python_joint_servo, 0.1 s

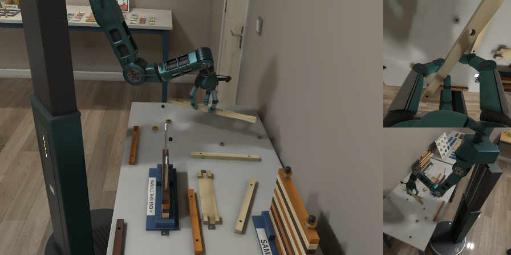R joints 42 17 97 39 -100 117, 426 -217 178, 0 0 -100, -83 -55 0, 40, tips 0 -15 156, 30 17 153, -30 17 153. Torso joints 836. Base. Camera -486 -1252 864, 55 67 -50, 79 -61 6
arm.servo_j([0.727, 0.294, 1.700, 0.681, -1.738, 2.040])
arm.gripper.move(0.040)
arm.move_thumb(0.000, -0.015, 0.156)
arm.move_index(0.030, 0.017, 0.153)
arm.move_middle(-0.030, 0.017, 0.153)
torso.move(0.836)
base.move(0.000, 0.000, 0.000)

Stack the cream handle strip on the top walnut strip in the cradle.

arm.servo_j([0.784, 0.272, 1.764, 0.681, -1.762, 2.080])
arm.gripper.move(0.025)
arm.move_thumb(0.000, 0.014, 0.139)
arm.move_index(0.023, 0.013, 0.151)
arm.move_middle(-0.022, 0.012, 0.150)
